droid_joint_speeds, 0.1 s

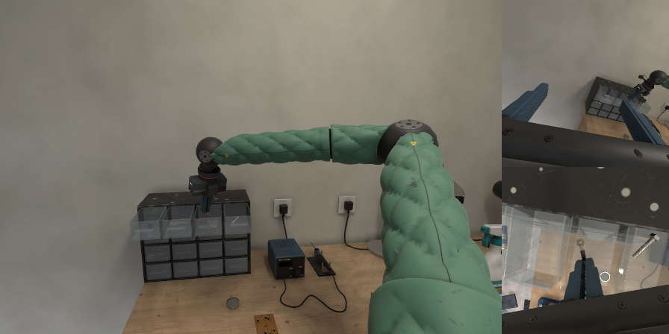R joints -17 114 18 104 -81 71 45, 713 -629 73, 29 -12 -95, -38 -93 0, 4. L joints 55 21 -20 128 -128 72 24, 695 20 262, 65 -76 -7, -75 -65 11, 110. Torso joints 626. Camera 108 -89 362, 60 -78 -18, -79 -61 -1

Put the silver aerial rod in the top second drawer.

[-0.43, 0.52, 0.18, -0.22, 0.20, -0.14, 0.76, 1.00, 0.00, 0.00, 0.00, -0.01, 0.00, 0.00, -0.01, 0.00, -0.002]
